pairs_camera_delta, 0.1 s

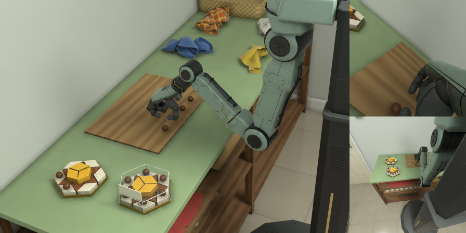R -41 8 1971, 8 81 58, -91 -18 38, 19, tips 22 30 128, 23 83 130, 8 52 90, -13 49 80. Base. Camera 1996, -8 -81 -58

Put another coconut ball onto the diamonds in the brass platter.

position x=+0 y=+4 z=+3 rotation rx=+0.0 ry=+0.0 rz=+0.0 grip=+1 thumb thumb_x=+0 thumb_y=-1 thumb_z=+0 middle middle_x=+0 middle_y=+0 middle_z=-1 ring ring_x=+0 ring_y=+0 ring_z=+0 | base forward=+0 left=+0 turn_left=+0.0
